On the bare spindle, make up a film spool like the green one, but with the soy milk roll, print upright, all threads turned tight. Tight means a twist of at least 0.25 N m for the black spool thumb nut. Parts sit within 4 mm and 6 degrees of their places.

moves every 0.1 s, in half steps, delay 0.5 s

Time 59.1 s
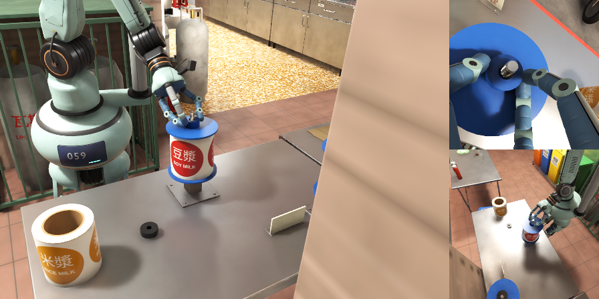C531 R479608467542566437418497442024t500450646i507501647m496501647e403495513

hold
R500498500
R501498501
R503498503
R504496501
hold
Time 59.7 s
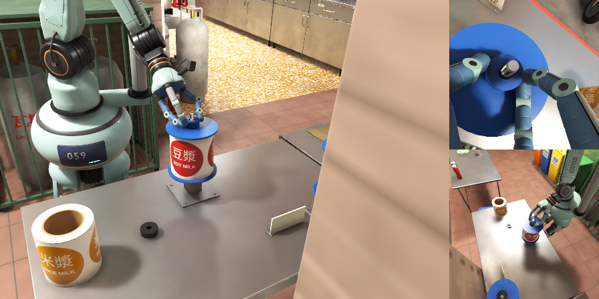C531 R479608467542566437418497442024t500450646i507501647m496501647e404495513

R501500501
hold
R500502500
R500502500
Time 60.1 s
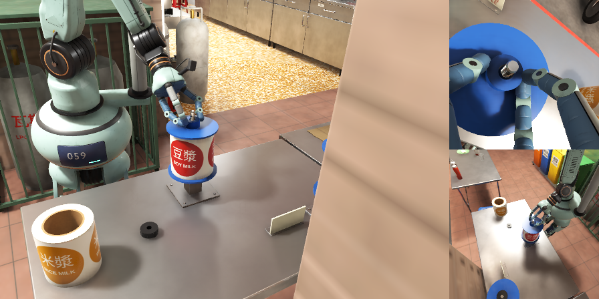C531 R480608467542566437418497442024t500450646i507501647m496501647e404495513

R499502501
R499502501
hold
hold
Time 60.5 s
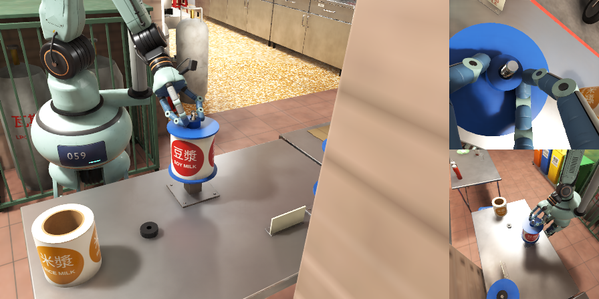C531 R480608467542566437418497442024t500450646i507501647m496501647e404495513

R501500499
R501498499
R501498499
R504496499
R503496497
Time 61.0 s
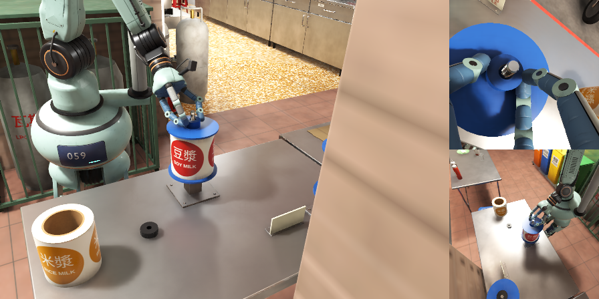C531 R480608467542566437418497442024t500450646i507501647m496501647e404495513

R501498499
R500500500
R500502500
R500504500
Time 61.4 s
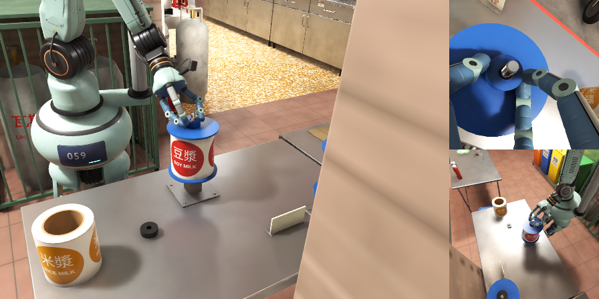C531 R480608467542566437418497442024t500450646i507501647m496501647e404495513

hold
R500502500
hold
R500502503
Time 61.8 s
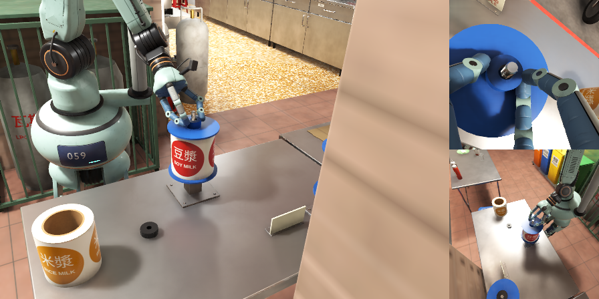C531 R481607467542566437418497442024t500450646i507501647m496501647e404495513

R500498500
R499498496
R501498496
R500496497
hold
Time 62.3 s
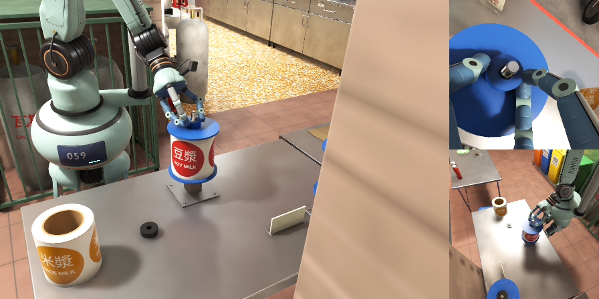C531 R480608467542566437418497442024t500450646i507501647m496501647e404495513

R499500499
hold
R500502500
R500502500
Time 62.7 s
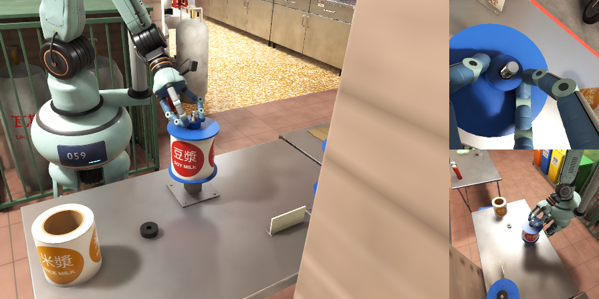C531 R480608466542566437418497442024t500450646i507501647m496501647e404495513

R500502500
R500502500
R500504500
hold
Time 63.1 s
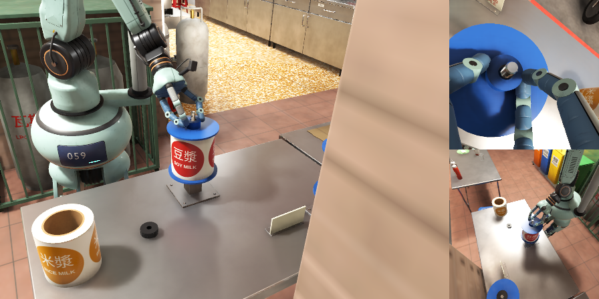C531 R480608466542566437418497442024t500450646i507501647m496501647e404495513

R500500500
R499498499
hold
hold
R500502500
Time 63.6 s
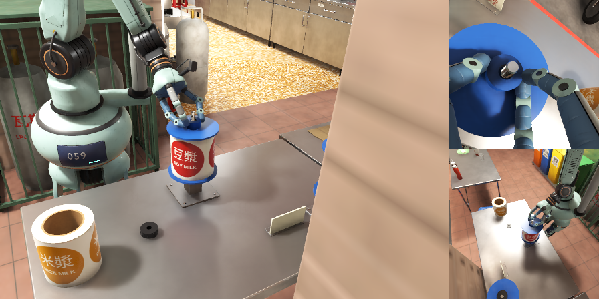C531 R480608466542565437418497442024t500450646i507501647m496501647e404495513

hold
R500504500
hold
R499500499
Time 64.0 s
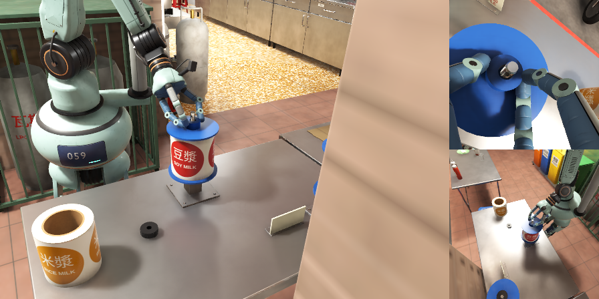C531 R480608466542566437418497442024t500450646i507501647m496501647e404495513

R497498500
hold
R500502500
hold
R500504500
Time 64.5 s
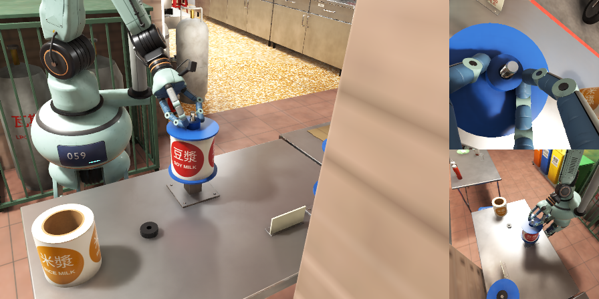C531 R480608466542565437418498442024t500450646i507501647m496501647e404495513

hold
R499500499
R497500500
hold
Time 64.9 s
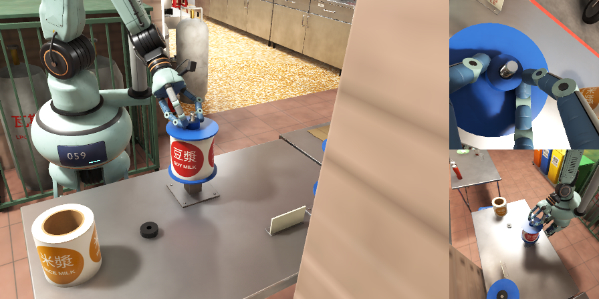C531 R480608466542566437418497442024t500450646i507501647m496501647e404495513

hold
R500502500
hold
hold
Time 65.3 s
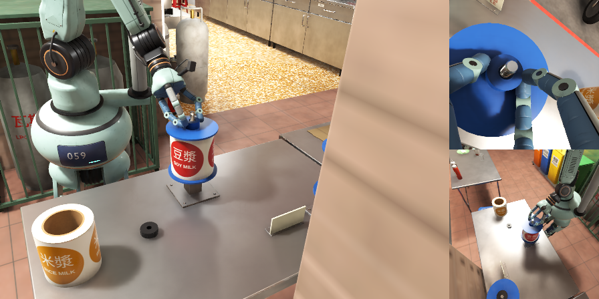C531 R480608466542566437418498442024t500450646i507501647m496501647e404495513

R499500501
R497498503
R499498501
R500496500
R500498503
R500500503
hold
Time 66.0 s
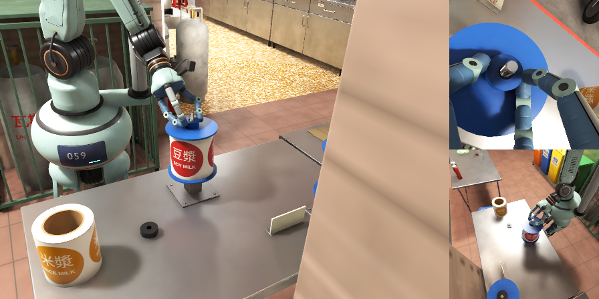C531 R479608466542566437418498442024t500450646i507501647m496501647e403495513

R500502500
hold
R500502500
hold
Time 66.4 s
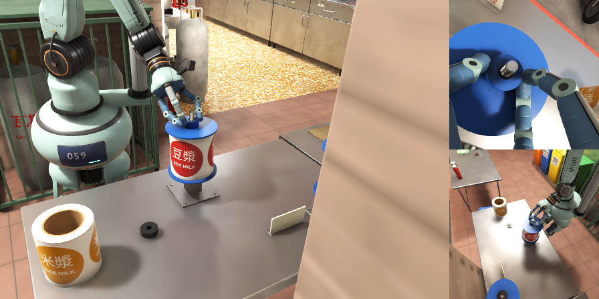C531 R479608467542566437418497442024t500450646i507501647m496501647e403495513

R497502500
R500502500
R501500501
R500498503
R500498503
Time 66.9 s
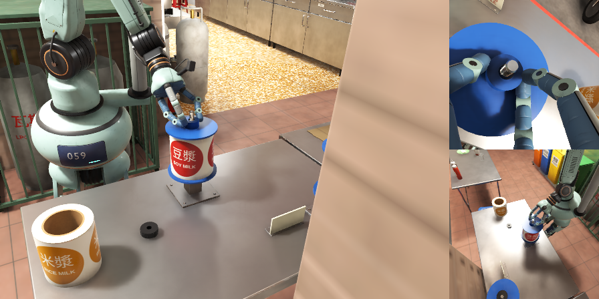C531 R479608467542566437418497442024t500450646i507501647m496501647e403495513

R503496503
hold
hold
hold
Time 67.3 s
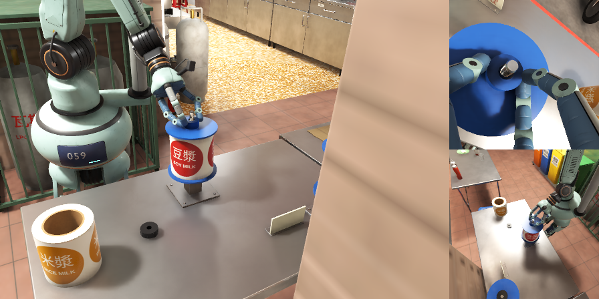C531 R479608467542566437418497442024t500450646i507501647m496501647e403495513

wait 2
R499506501
R499510501
R500508500
R500506500501500501500
hold
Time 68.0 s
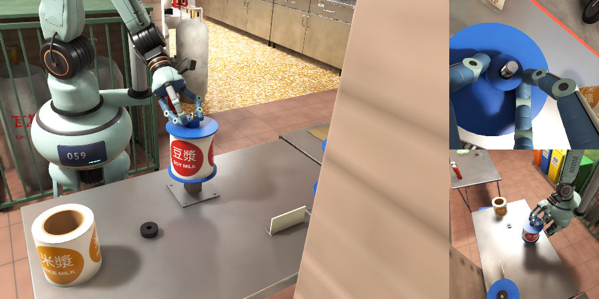C531 R479607467542566437418497442024t500450646i507501647m496501647e403495513

hold
R501504499496494507500t500507499i488495493m511494493
R504500496491486514500t500502500i496498498m504498498
R506496494489482520500t500499500i501500500m499501500
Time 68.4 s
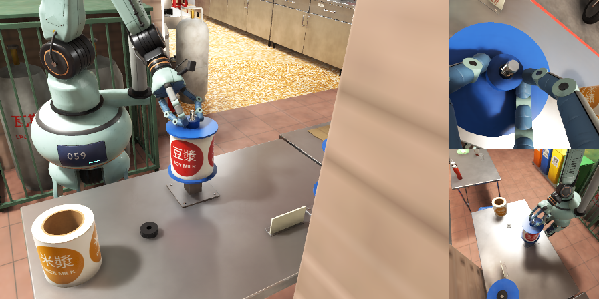C531 R479608467542565437418498442024t500450646i507501647m496501647e404495513

R506494494487480521500t500497500i503502500m497502500
R504490499489482517500t500495500i504502499m496502499
R501486501489484514500t500484500i520513499m478513499
R496482510491486511500t500478500i535523499m463522499
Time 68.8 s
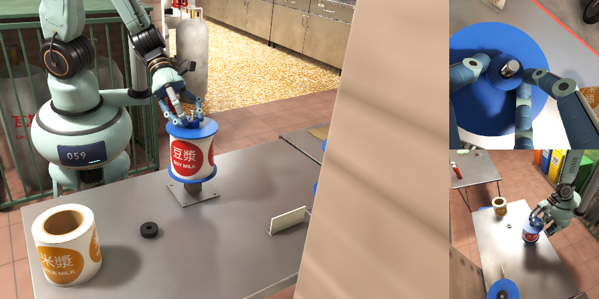C531 R479608467542566437419496441024t500450646i507501648m497501647e404495513

R490476518494490508500t500486500i533522499m467520500
R487464524497494506500t500495500m475515499
R487452524t500507500i507505499m491506499
R496434521501500496500t500510500
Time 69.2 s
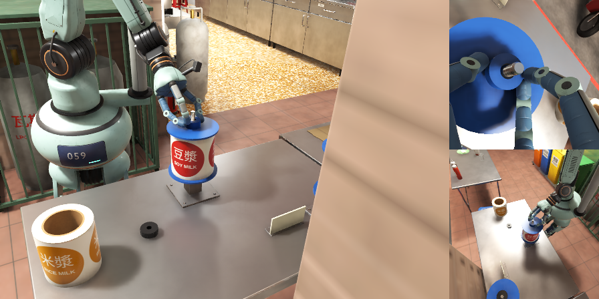C531 R480607466542566438428481433030t500448646i510502648m494503648e403495513

R510418516504498493500t500514500i496498500m504498500
R525414503506496492500t500519500
R540416492506496489500t500516500i491495500m509495500
R545422486506496489500i496497500m504497500
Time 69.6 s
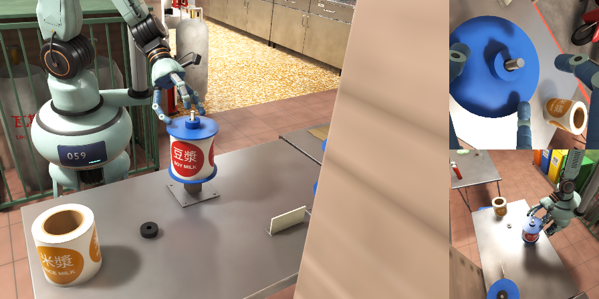C531 R479602469542566438437472428092t500428647i541523647m462522647e396493515

R547428485506496489500t500511500i496497500m504497500
R535446488504496490500t500506500i496497500m504497500
R524460490503498494500t500505500m505497500
R513478496t500504500i495498500
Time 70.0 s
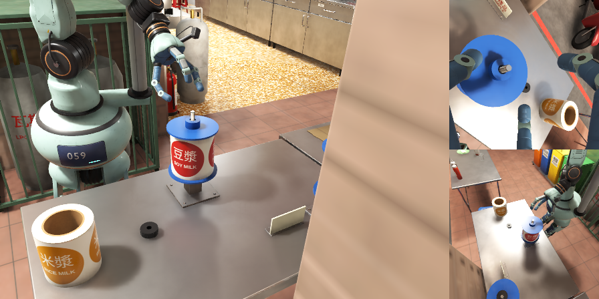C531 R480584473546566440437476426086t500444647i542525647m458524647e381493518

R504494499t500504499i496498499m503498499
Rt500508498i492496498m508496498
Rt500501500i499500500m501500500
R500500500501498499500
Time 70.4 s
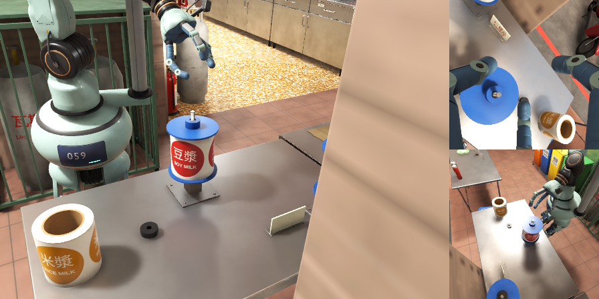C531 R490570471552565444438485423067t500459647i537521647m464521647e379493519

R504500499500500497500t500497501m497502501
R507502496503502494500
R516504493504502490500
R524506490507502484500
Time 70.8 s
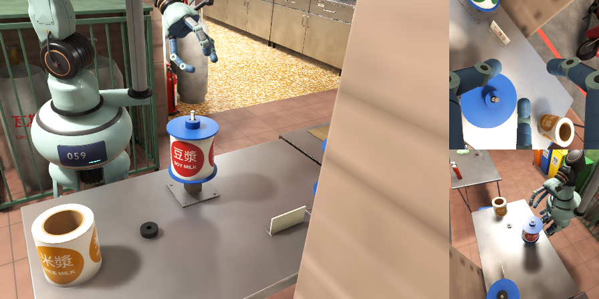C531 R491567470553565445438485423055t500464646i531518646m469518646e379493519

R531510489514500480500
R535516488519500479500
R535522488523500478500
R535532490528500478500
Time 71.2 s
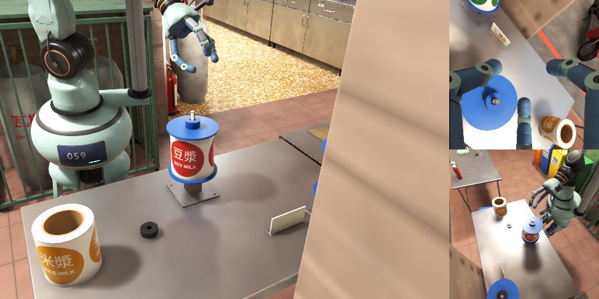C531 R492567470554564446437488423057t500463646i532519646m469518647e379493519

R534542492534498480500
R528556492540496486500
R520570489544496496500
R507584479541494507500
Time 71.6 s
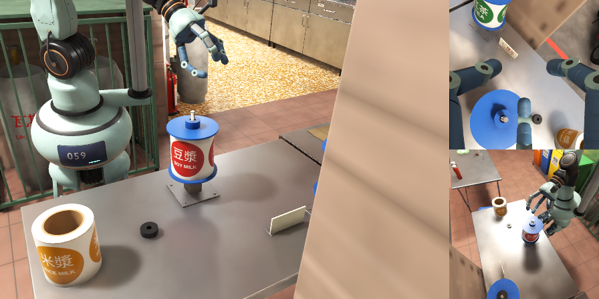C531 R499569467562561451436504423057t500463646i532519646m468518647e384493519

R493596465534494520500
R478604449527494527500
R464606437518494533500
R448606430514496537500
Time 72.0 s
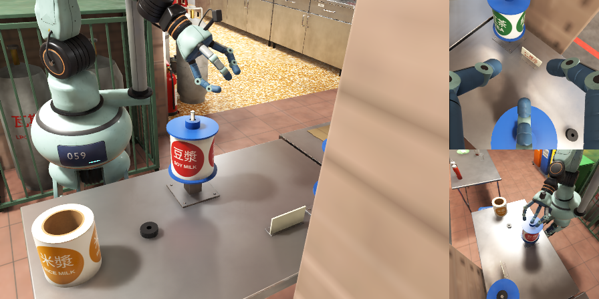C531 R507579466571563468439532427057t500463646i532519646m468518647e394493515

R434608427511498540500
R423618424510500541500m486515506
R419630423505500540500m482533513
R506506492501500501500t500503500i498498500m464543524
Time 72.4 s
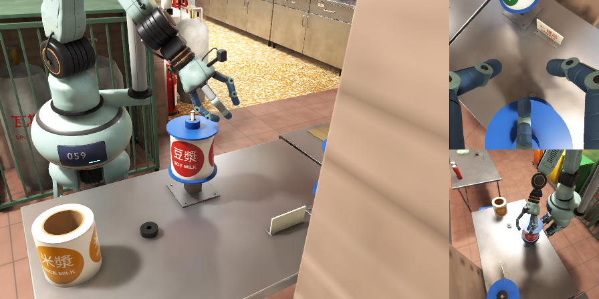C531 R506597460566574486438543434057t500463646i532519646m468518647e408498504

R542438517497502483500m484522508
Ri498498500m499504501
Rt500502499m505497499
Rt500501500
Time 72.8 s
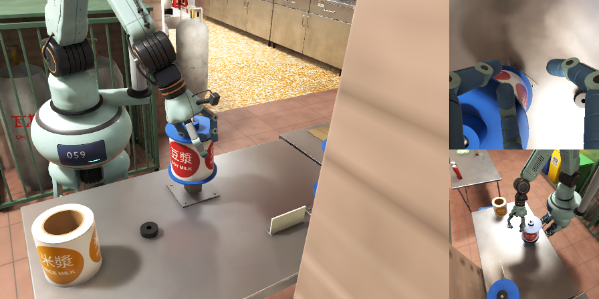C531 R491617445539592499427530438046t500463646i532519646m497481624e417505491

Rt500499500
Rt500499500
hold
R501500499t500497500i502502500m498501500
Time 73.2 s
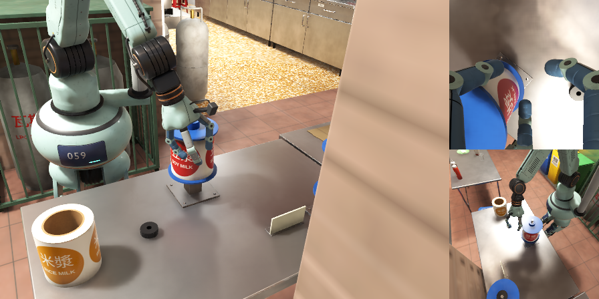C531 R489618443537593500426529440056t500466647i530517646m466521648e417506490

R504500482
R503502460499500501500
R488518448499500507500
R466538449498502516500i501500500
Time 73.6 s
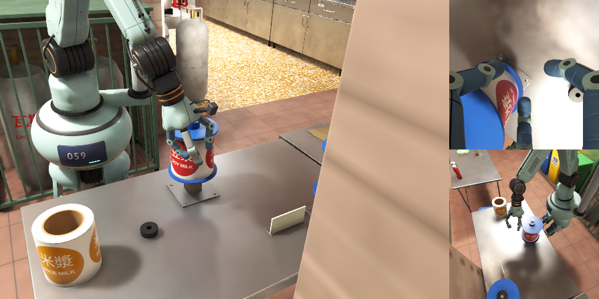C531 R490618443537593500426529439052t500466646i530517646m470518646e417506490

R449554457498504521500
R438562468498502524500
R434566475498502524500
R434564478500502525500
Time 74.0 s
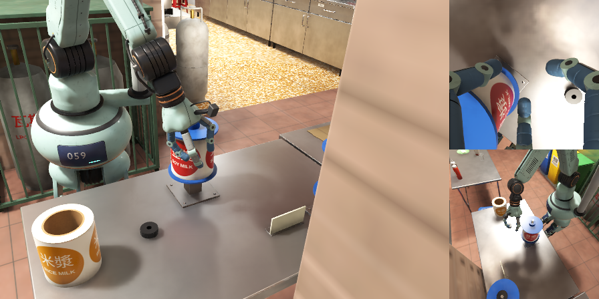C531 R490618438537593499426529439057t500463646i531518646m469518646e418507488

R438562480501502524500
R442558478501502524500
R455546483501502518500
R466534488501502513500
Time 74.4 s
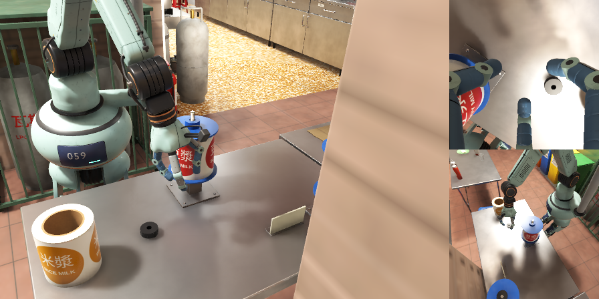C531 R480629429524597498422518440058t500463646i532518646m468519646e420513481

R480518494
R496506499500500503500
R500500500
hold
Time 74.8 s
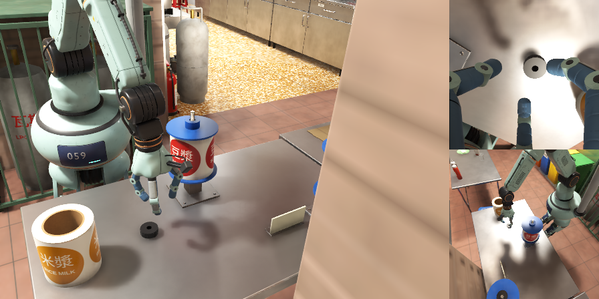C531 R466643424506600499419504441058t500463646i532518646m468519646e423519474

hold
hold
R501500501
hold
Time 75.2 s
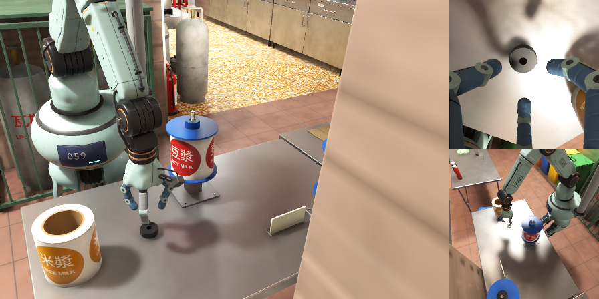C531 R461647423501600500418500442058t500463646i532518646m468519646e424522471

R501500501
hold
hold
R500522500
R499544501
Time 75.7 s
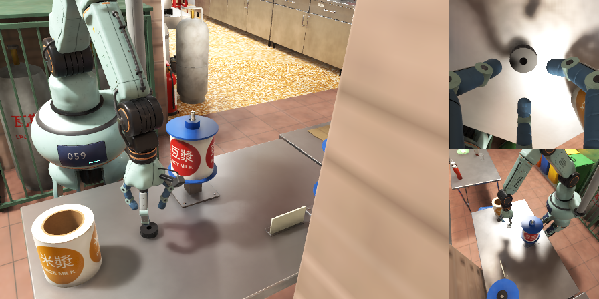C531 R461647423500600500418500442058t500463646i532518646m468519646e424522471

R499552501
R500552500t500504500i496498500m504497500
R500548500
R500540500t500504500i496498500
R500522500t500504500i496498500m504498500
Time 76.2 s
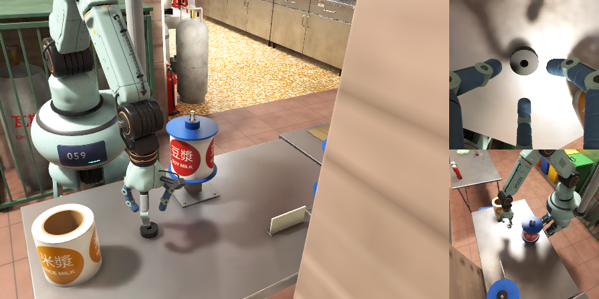C531 R461651423500600500418500442058t500463646i532518646m468519646e425523471

Rt500504500i496498500m504498500
Rt500504500i496498500m504498500
Rt500504500i496498500m504498500
Rt500504500i496497500m504498500
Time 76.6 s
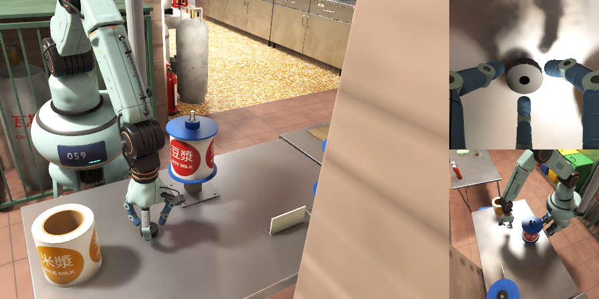C531 R461662423500600500418500442051t500467646i529517646m471516646e428529466

Rt500500501i499499500m501500500
Rt500506498i491495497m509495497
Rt500513495i483490492m517490492
R500496500t500518492i478488488m522487488
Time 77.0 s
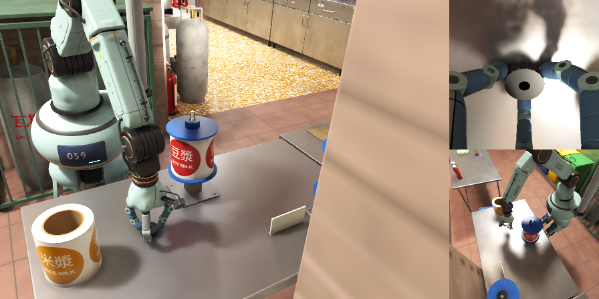C531 R461663423500600500418500442041t500472646i525515647m476514647e428531465

R501476501500496500500i479488489m521488489
R501452504500488500500t500516493
R506428514500464500500
R513410524501438499500
R517408531503422500500
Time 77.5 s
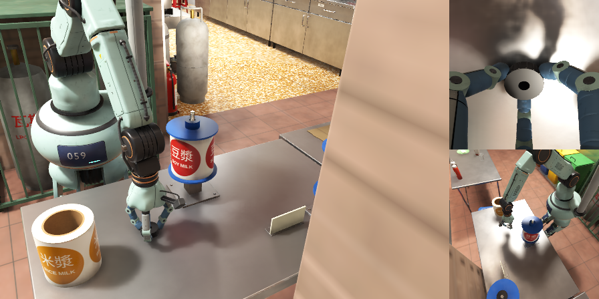C531 R461663423500600500418500442038t500473646i523513647m477513646e428531465

R517408531501416501500
R517410531501414499500
R517412531501416499500
R518410533503414500500
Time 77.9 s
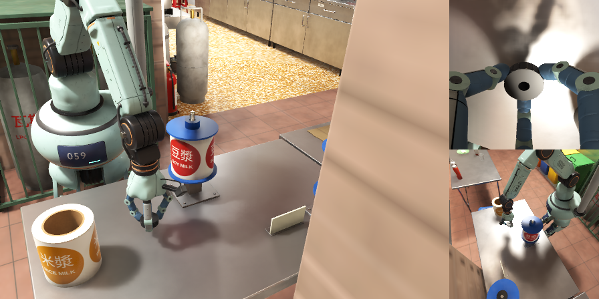C531 R462654424500600499427500432037t500474646i523513646m477513646e426525470

R518412533503414500500
R517412531501414499500
R517414531501414499500
R517416531501412499500
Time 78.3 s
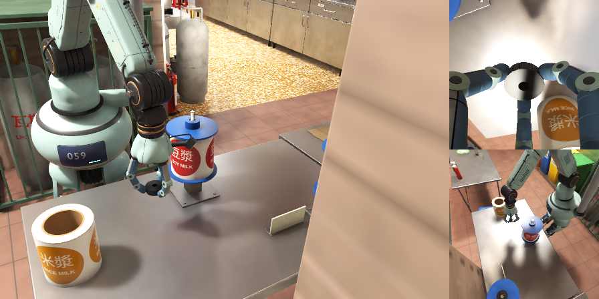C531 R465636430500600499471499404037t500474646i523513646m477513646e421513481

R518424530500412500500
R517440528501416501500
R514456528503416500500
R514472526501414499500
